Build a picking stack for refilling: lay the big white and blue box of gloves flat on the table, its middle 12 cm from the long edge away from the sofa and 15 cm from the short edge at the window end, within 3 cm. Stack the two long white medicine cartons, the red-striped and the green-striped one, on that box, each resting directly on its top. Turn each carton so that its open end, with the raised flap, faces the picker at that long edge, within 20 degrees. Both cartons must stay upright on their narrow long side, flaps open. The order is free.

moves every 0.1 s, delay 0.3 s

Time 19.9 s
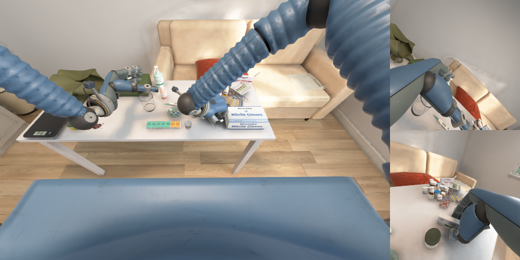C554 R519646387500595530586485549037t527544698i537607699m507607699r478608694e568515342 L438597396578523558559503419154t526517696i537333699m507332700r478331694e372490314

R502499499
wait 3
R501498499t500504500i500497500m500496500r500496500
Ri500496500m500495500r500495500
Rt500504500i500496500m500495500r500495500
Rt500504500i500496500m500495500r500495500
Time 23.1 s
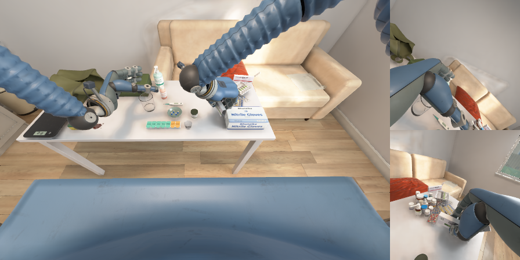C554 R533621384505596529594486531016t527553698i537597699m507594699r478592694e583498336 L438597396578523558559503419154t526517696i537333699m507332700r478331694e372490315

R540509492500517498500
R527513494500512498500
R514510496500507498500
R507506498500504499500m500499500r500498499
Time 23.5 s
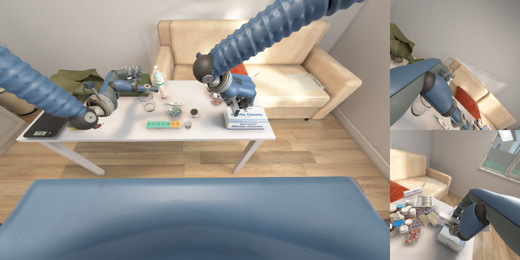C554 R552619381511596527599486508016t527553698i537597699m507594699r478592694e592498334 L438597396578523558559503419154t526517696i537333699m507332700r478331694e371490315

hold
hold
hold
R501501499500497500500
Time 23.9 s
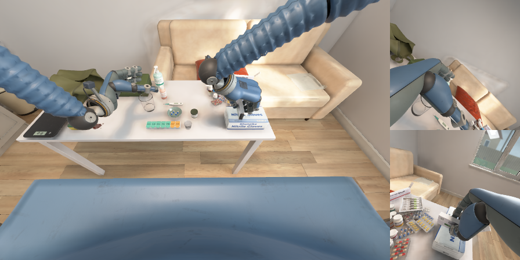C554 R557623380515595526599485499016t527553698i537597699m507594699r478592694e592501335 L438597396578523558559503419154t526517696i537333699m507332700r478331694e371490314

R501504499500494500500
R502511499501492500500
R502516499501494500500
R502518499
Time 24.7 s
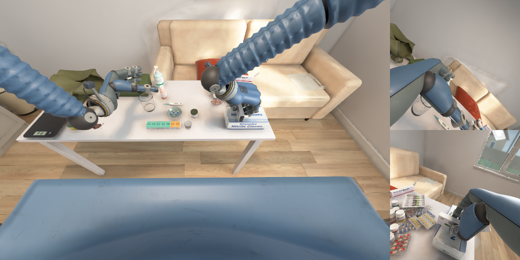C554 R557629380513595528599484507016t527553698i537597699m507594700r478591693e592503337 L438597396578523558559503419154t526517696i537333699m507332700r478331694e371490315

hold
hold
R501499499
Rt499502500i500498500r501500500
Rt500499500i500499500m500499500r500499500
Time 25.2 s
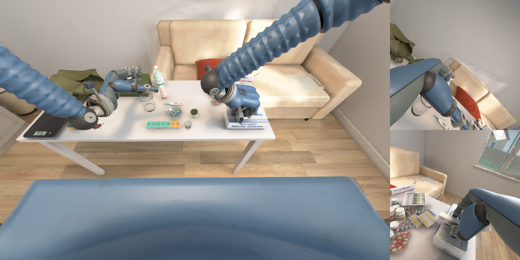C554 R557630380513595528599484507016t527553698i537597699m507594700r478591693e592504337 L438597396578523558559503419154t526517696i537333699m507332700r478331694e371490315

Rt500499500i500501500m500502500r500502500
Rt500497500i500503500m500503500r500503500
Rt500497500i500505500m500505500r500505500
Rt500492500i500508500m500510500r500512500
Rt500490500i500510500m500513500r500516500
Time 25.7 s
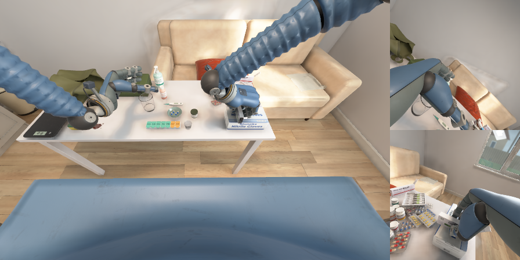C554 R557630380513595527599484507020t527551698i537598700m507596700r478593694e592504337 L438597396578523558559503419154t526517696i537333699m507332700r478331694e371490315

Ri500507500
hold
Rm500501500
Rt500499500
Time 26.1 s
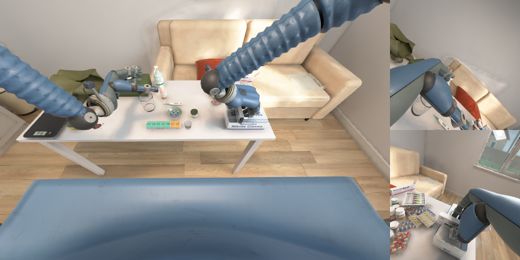C554 R557630380513595528599484507041t527541698i537609700m507609700r478609694e592504337 L438597396578523558559503419154t526517696i537333699m507332700r478331694e371490314

hold
R501494499
R501486499
R501474499500499500500
R501461500500498500500e510480489
R504459509499494500500e517480487
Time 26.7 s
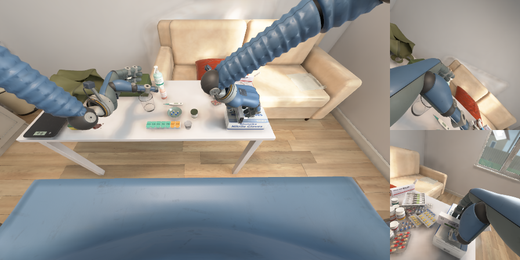C554 R557629380513595528599484507044t527540698i537609700m507610700r478610694e592503336 L438597396578523558559503419154t526517696i537333699m507332700r478331694e371490314

R510466525497487500500
R516479541496481500500
R521488554496477500500
R523493561498476500500
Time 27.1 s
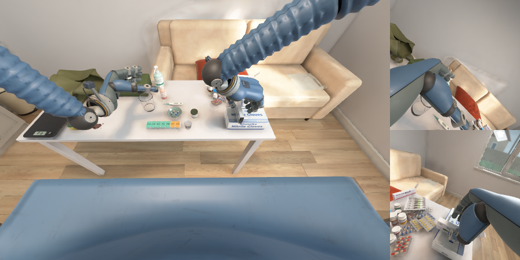C554 R557618382512595528598484511044t527540698i537609700m507610700r478610694e598495332 L438597396578523558559503419154t526517696i537333699m507332700r478331694e371490315

R524495565499476501500
R524497566500476501500
R525498566500476501500
R526500567501476501500e530519495
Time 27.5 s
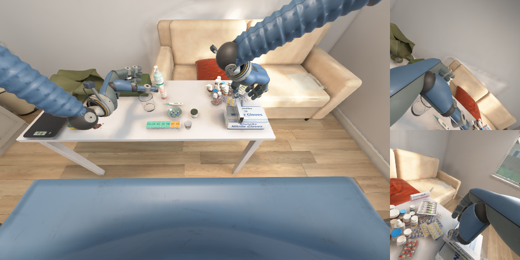C554 R563614400505597524592486538044t527540698i537609700m507610700r478610694e609494327 L438597396578523558559503419154t526517696i537333699m507332700r478331694e371490314

R526502567502476501500e528523497
R526504567503477502500e524526500
R525506566504477502500e519528502
R525507566504477502500e514530505
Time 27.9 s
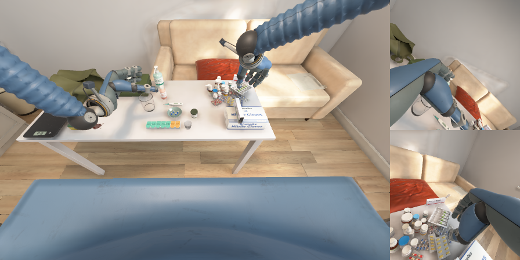C554 R570614423497598521577489563044t527540698i537609700m507610700r478610694e620498324 L437597396578523558559503419154t526517696i537333699m507332700r478331694e371490314

R525509566505477502500e509535509
R525511565505478502500e503538513
R523514562506478502500e497541516
R521516555506480502500e489540519
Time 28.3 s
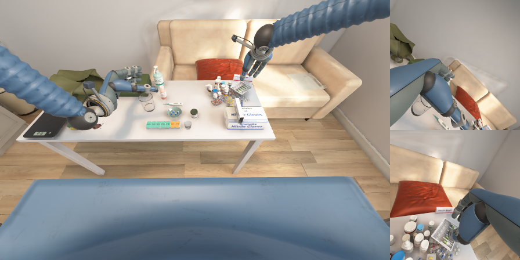C554 R577617445489598518557491582044t527540698i537609700m507610700r478610694e625506324 L437597396578523558559503419154t526517696i537333699m507332700r478331694e371490314

R517516545507484501500
R514515535507487501500
R512514530507489501500
R511517525506491501500
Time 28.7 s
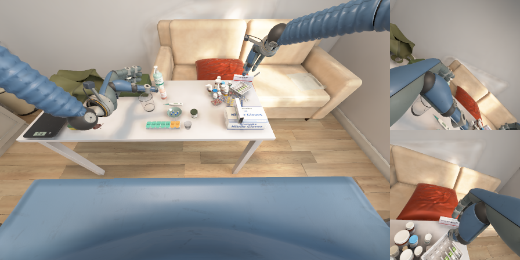C554 R584623465481597515533492594044t527540698i537609700m507610700r478610694e623518329 L437597396578523558559503420154t526517696i537333699m507332700r478331694e371490314

R509521520505492501500
R506520513504494501500
R504514506
R502506501503499500500
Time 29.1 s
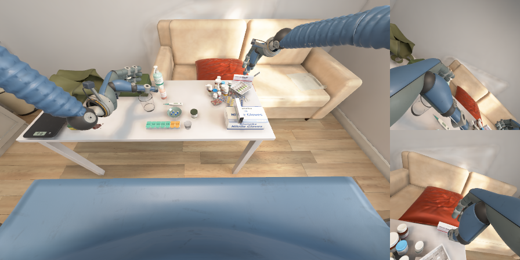C554 R587628476478596516519488597044t527540698i537609700m507610700r478610694e623532332 L437597396578523558559503419154t526517696i537333699m507332700r478331694e371490314

hold
R499499498
hold
hold
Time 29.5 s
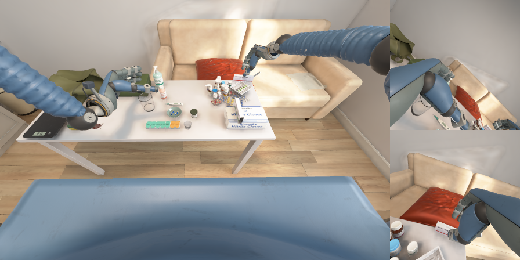C554 R589633479476596517514486598044t527540698i537609700m507610700r478610694e623538332 L437597396578523558559503419154t526517696i537333699m507332700r478331694e371490314

hold
R498506497t500502500i500499500m500499500r500497500
R497514497t500504499i500498499
R496524496t500501500i500499500
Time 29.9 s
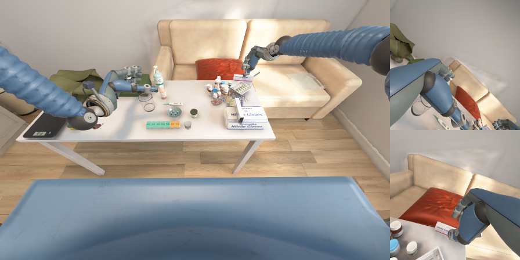C554 R589633479476595518514485598044t527540698i537609700m507610700r478610694e623538332 L437597396578523558559503419154t526517696i537333699m507332700r478331694e371490314

R497529497t500503500i500498500m500499500
R499526498
R500520497t500501500m500498500
R499511497t500501500i500499500
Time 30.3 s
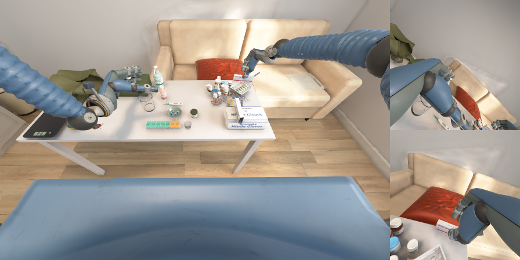C554 R588639479476596518514485598040t527542698i537608699m507609700r478608694e621542333 L437597396578523558559503419154t526517696i537333699m507332700r478331694e371490314

Rt499499500i500500501
R499499498501500500500
hold
Ri500500499
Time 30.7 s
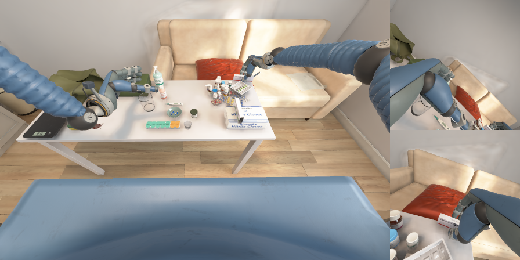C554 R588646478476595518514485598037t527544698i537606699m507607700r478608694e620546334 L437597396578523558559503419154t526517696i537333699m507332700r478331694e371490314

hold
hold
hold
hold
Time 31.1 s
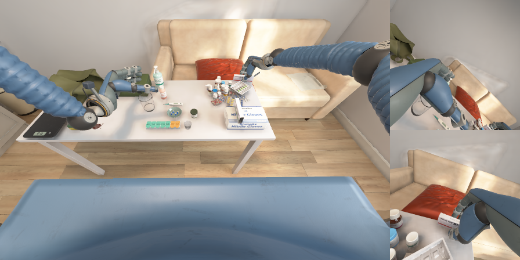C554 R588646479476595519514485598038t526543698i537607699m507607700r478608694e620546334 L437597396578523558559503419154t526517696i537333699m507332700r478331694e371490314

R498496496
R497496496
hold
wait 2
Rt500502500i500499500m500497500r500498500
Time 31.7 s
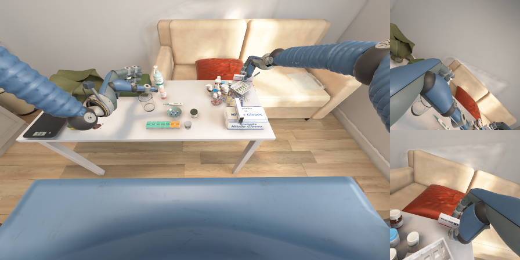C554 R588646478476595519514484598038t526543698i537607699m507607700r478608694e621546334 L437597396578523558559503419154t526517696i537333699m507332700r478331694e371490314

Rt500504500i500497500m500495500r500495500
Rt500504500i500497500m500495500
Rt500504500i500496500m500495500r500495500
Rt500503500i500496500m500495500r500495500
Rt500503500m500495500r500495500
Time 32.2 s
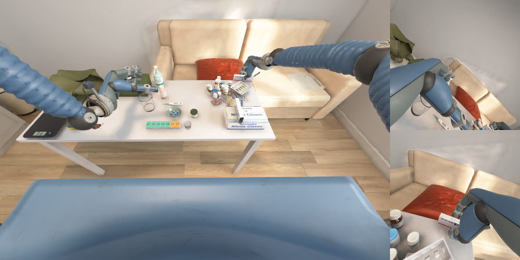C554 R587646478476595518514485598032t526546698i537605699m507603700r478604694e621546334 L437597396578523558559503419154t526517696i537333699m507332700r478331694e371490314

Rt500503500i500496500m500495500r500495500
Rt500504500i500496500m500495500r500495500
Rt500504500i500496500m500495500r500495500
Rt500499500i500496500m500499499r500495500
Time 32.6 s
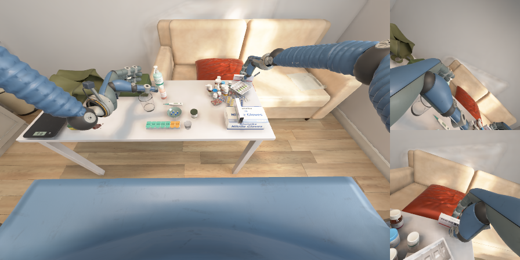C554 R587646478476595518514485598023t527550698i537600699m507597700r478598694e621546334 L437597396578523558559503419154t526517696i537333699m507332700r478331694e371490314

Ri500496500m500500499r500495500
Rt500502499i500501500m500498499r500497500
Rt500507499i500501500m500497500r500499500
hold
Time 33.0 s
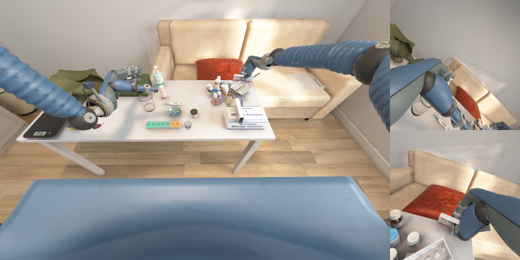C554 R587646478476595519514485598018t527551698i537596700m507594699r478592694e621546334 L437597396578523558559503419154t526517696i537333699m507332700r478331694e371490314

Ri500498499r500499500
Rt499504499
hold
hold
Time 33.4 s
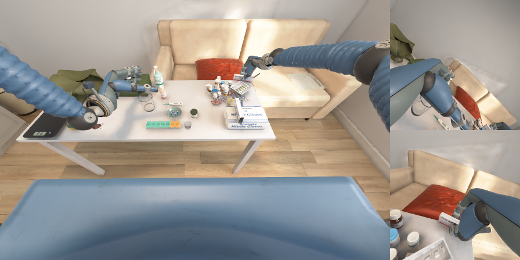C554 R587646478476595518514485598016t527553698i537597700m507593700r478590694e621546334 L437597396578523558559503419154t526517696i537333699m507332700r478331694e371490314

R499487497
R499475496500501500500
R498457493500504500500
R497447487499507499500e497450499
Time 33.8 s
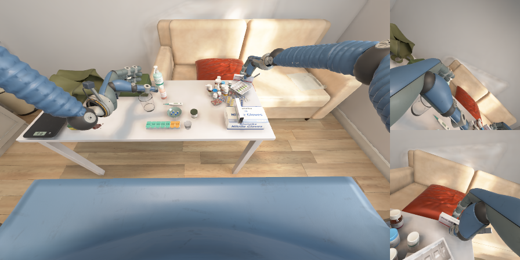C554 R587646478476595518514485598016t527553698i537597699m507593700r478590694e621545334 L437597396578523558559503419154t526517696i537333699m507332700r478331694e371490314

R497451481498510499500e494444497
R497461475497512498500e495451495
R497472471496513498500e498463493
R496476467497514498500e501469492
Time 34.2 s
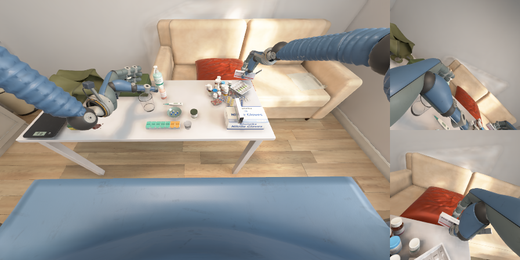C554 R587633477477595520519484597016t527552698i537597699m507593700r478590694e622528332 L437597396578523558559503419154t526517696i537333699m507332700r478331694e370490314

R496476458496516498500
R496477449496519498500
R495478441496522498500
R495482436496523498500
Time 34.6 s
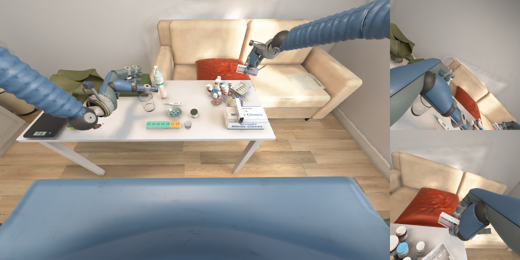C554 R587623468482596522535486593016t527552698i537597699m507593700r478590694e624513327 L437597396578523558559503419154t526517696i537333699m507332700r478331694e371490314

R494487433495523499500
R494490433495524499500e492477494
R494493432495524499500
R495495432496524498500
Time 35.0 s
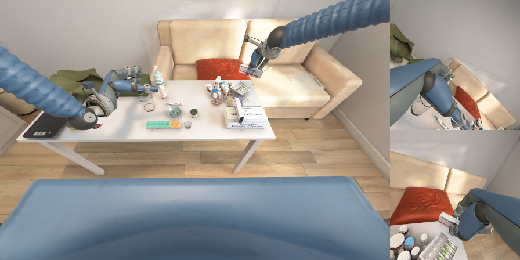C554 R585615449489596525557486581016t527552698i537597699m507593700r478589694e626500321 L437597396578523558559503419154t526517696i537333699m507332700r478331694e371490314

R494497432496524498500
R495498433497524499500
R494501433498524499500
R494503434498524499500e479497509
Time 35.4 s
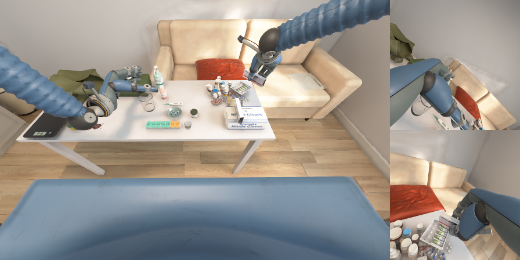C554 R584613426497596527578486561016t527552698i537597699m507593700r478589694e623492319 L437597396578523558559503419154t526517696i537333699m507332700r478331694e371490314

R494507435499525499500e478502513
R495510437499525499500
R496514441500524499500
R495517447500522499500
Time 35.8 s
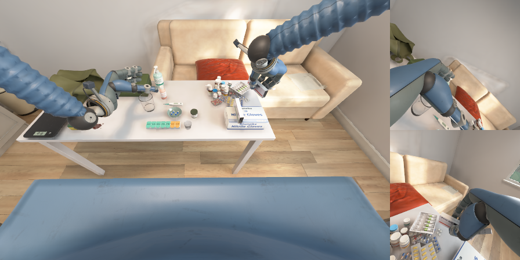C554 R583613404504596528592485536016t527552698i537597699m507593700r478589694e617489320 L437597396578523558559503419154t526517696i537333699m507332700r478331694e371490314

R496519460500519500500
R497519473500514500500
R499513486499509500500
R500507494
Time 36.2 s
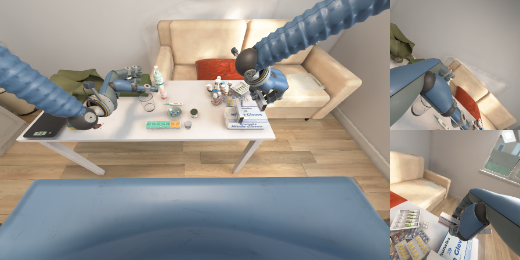C554 R582618385513595528598484509016t527552698i537597699m507593700r478589694e610491325 L437597396578523558559503419154t526517696i537333699m507332700r478331694e371490315

hold
hold
hold
hold
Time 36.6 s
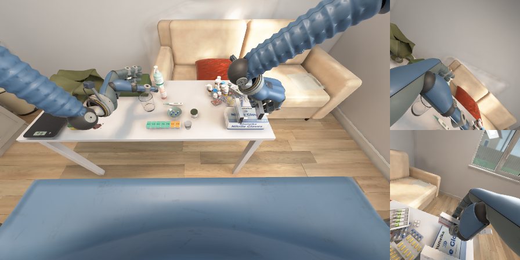C554 R581622381516595527599484499016t527552698i537597699m507593700r478589694e608494327 L437597396578523558559503419154t526517696i537333699m507332700r478331694e371490314

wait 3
R501500499
R502500500
hold
hold
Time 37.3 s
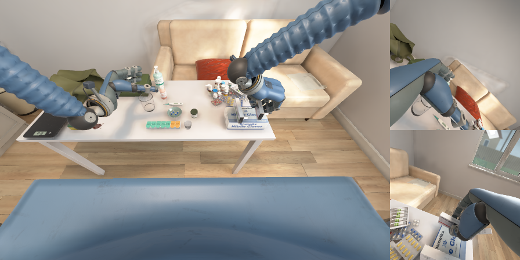C554 R581622381515595526599484499016t527552698i537597699m507593700r478589694e608494327 L437597396578523558559503419154t526517696i537333699m507332700r478331694e371490314

hold
R502500499500496501500
R503502498500493502500
R505508498500490503500
R505514498500490503500
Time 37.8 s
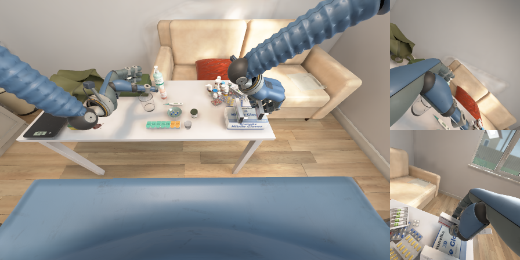C554 R582623381515595526599484499016t527552698i537597699m507593700r478589694e608494327 L437597396578523558559503419154t526517696i537333699m507332700r478331694e371490314

R504517499
R502515499
R501508499501499500500
R500503499
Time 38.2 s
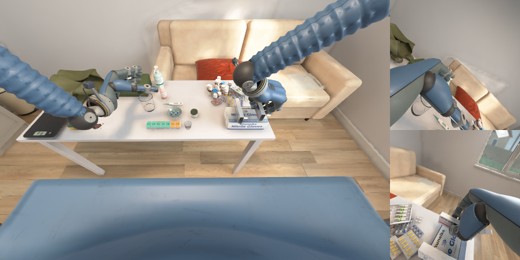C554 R582626381510596527599487510016t527552698i537597699m507593700r478589694e613495326 L437597396578523558559503419154t526517696i537333699m507332700r478331694e371490315

hold
hold
hold
Rt499503499i500499500
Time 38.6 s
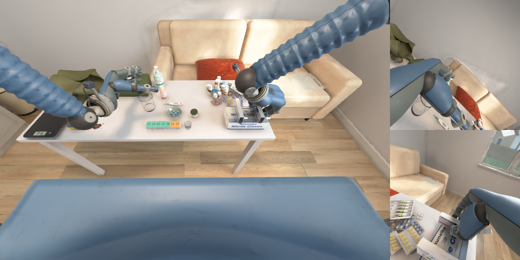C554 R583630381509596528599488512016t527552698i537597699m507593700r478589694e613496326 L437597396578523558559503419154t526517696i537333699m507332700r478331694e371490314

Rt500501500m500499500
Rt500499500i500501500m500501500r500501500
Rt500498500i500502500m500502500r500503500
Rt500497500i500504500m500504500r500504500
Rt500496500i500505500m500505500r500505500
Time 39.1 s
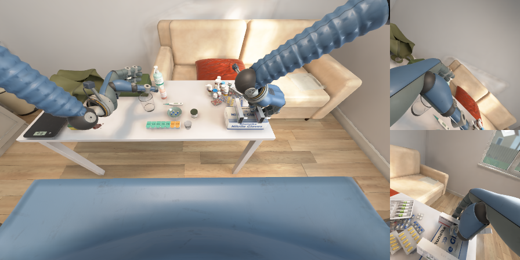C554 R583630381509596528599488512017t527552698i537597700m507593700r478589694e613496327 L437597396578523558559503419154t526517696i537333699m507332700r478331694e371490315

Rt500489500i500512500m500515500r500516500
Rt500482500i500519500m500515499r500523500
Rt500478500i500523501m500522500r500527500
Rt500485500i500514500m500518500r500519500
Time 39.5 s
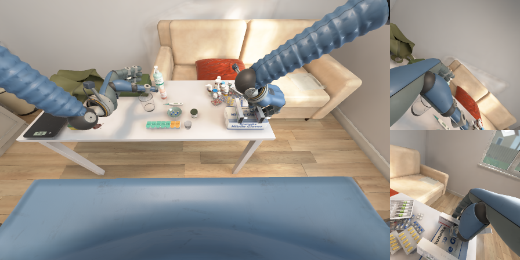C554 R583630381509596528599488511026t527548698i537602699m507598700r478595694e613496327 L437597396578523558559503419154t526517696i537333699m507332700r478331694e371490315

hold
hold
hold
hold
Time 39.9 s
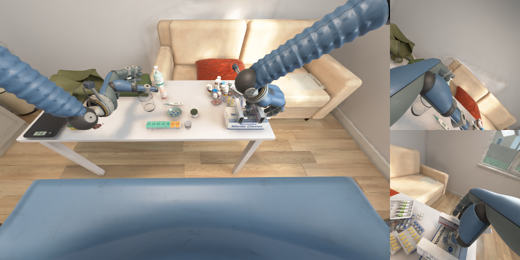C554 R583630381509596528599488512073t527525698i537625700m507624700r478625694e613496327 L437597396578523558559503419154t526517696i537333699m507332700r478331694e371490315

R500497499
R500490499
R500480499e506494494
R501466499
R501453499
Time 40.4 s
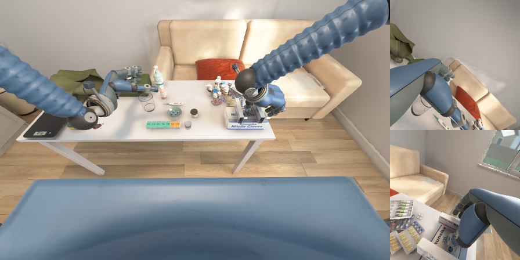C554 R582629381509596528599488512075t527524698i537625700m507626700r478626694e613496326 L437597396578523558559503419154t526517696i537333699m507332700r478331694e371490314

R501441499
R500434500
R501431500
R501434500e510473473
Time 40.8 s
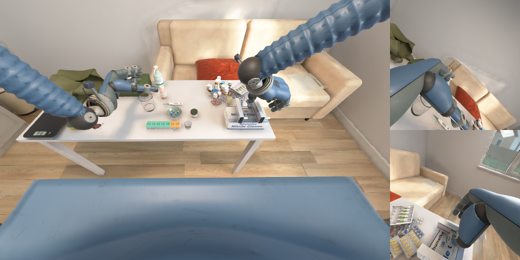C554 R582615381508595528599488512075t527524698i537625700m507626700r478626694e616488320 L437597396578523558559503419154t526517696i537333699m507332700r478331694e371490314

R501444500
R501458499
R500475499
hold
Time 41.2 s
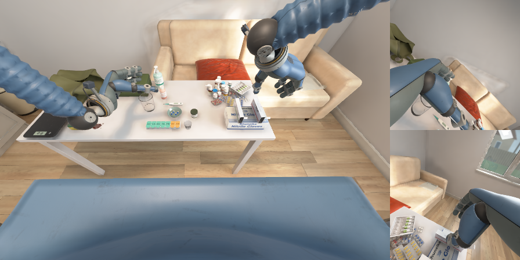C554 R583593381508596528599488512075t527524698i537625700m507626700r478626694e621477309 L437597396578523558559503419154t526517696i537333699m507332700r478331694e371490315

hold
R501499499500500500500
R501499499
hold
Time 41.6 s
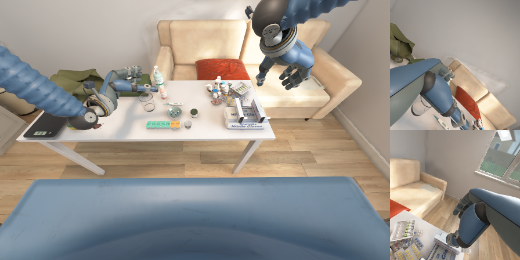C554 R583587381509596528599488512075t527524698i537625700m507626700r478626694e621474306 L437597397578523558559503419154t526517696i537333699m507332700r478331694e371490315

hold
hold
hold
hold
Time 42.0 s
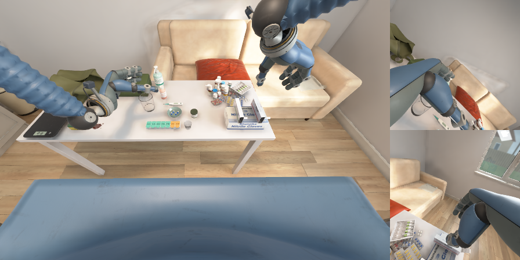C554 R583587381508596528599488512075t527524698i537625700m507626700r478626694e622474306 L437597396578523558559503419154t526517696i537333699m507332700r478331694e371490315

hold
hold
hold
hold
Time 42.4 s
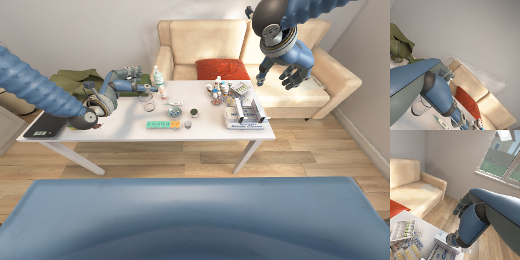C554 R583587381508596528599488512075t527524698i537625700m507626700r478626694e622474306 L437597396578523558559503419154t526517696i537333699m507332700r478331694e371490315

hold
hold
hold
hold
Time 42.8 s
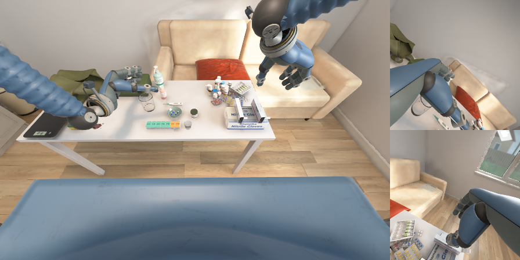C554 R583587381508596528599488512075t527524698i537625700m507626700r478626694e622474306 L437597396578523558559503419154t526517696i537333699m507332700r478331694e371490315

done
